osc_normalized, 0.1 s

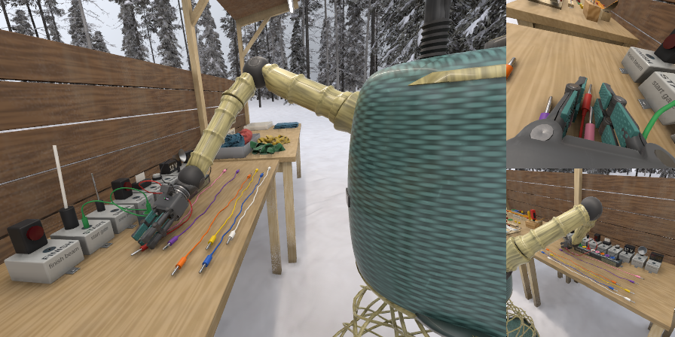R 731 83 31, 22 86 -46, 97 -25 0, 25. Base. Camera 251 591 368, 28 -92 -26, -96 -26 -9

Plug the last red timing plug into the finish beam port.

[-0.003, 0.017, 0.007, 0.000, 0.000, 0.000, 0.55, 0.000, 0.000, 0.000]
